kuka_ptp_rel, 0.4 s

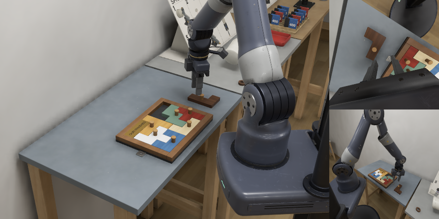R joints 72 38 100 0 43 -81, 189 -384 80, 0 0 -100, -16 99 0, 40. Torso joints 550. Base. Camera 409 981 887, -7 -83 -55, -100 7 1

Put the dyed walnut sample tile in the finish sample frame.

PTP_REL {A1 4.14, A2 4.45, A3 -3.32, A4 0.00, A5 -1.13, A6 -4.14}
